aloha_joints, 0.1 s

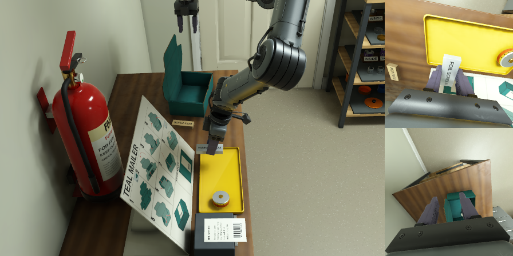R joints 7 -11 19 96 -44 -103 -64, 450 -237 220, 0 6 -100, -100 1 0, 50. L joints 9 62 -70 104 -17 -43 98, 274 329 85, 25 3 -97, -11 99 0, 35. Torso joints 762. Base. Camera 99 1301 1025, 18 -74 -65, -98 -18 -7
[0.162, 1.081, -1.222, 1.808, -0.295, -0.745, 1.706, 0.37, 0.124, -0.193, 0.331, 1.667, -0.760, -1.804, -1.121, 0.54, 0.762, 0.000, 0.000, 0.000]

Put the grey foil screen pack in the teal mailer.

[0.250, 0.944, -1.187, 1.775, -0.461, -0.832, 1.753, 0.35, 0.124, -0.193, 0.331, 1.667, -0.760, -1.804, -1.122, 0.54, 0.762, 0.000, 0.000, 0.000]
